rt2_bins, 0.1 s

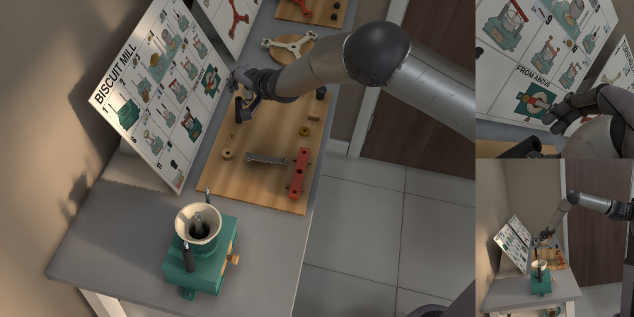R 244 -713 102, 1 -31 -95, 4 -95 31, 29, tips 12 19 104, 20 60 105, 5 60 105, -8 34 55. Base. Camera 668 -31 893, -32 -52 -79, -85 53 -1

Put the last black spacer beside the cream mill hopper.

0 128 128 126 128 128 128 187 128 128 128 128 127 128 128 127 128 128 128 128 128 128 128
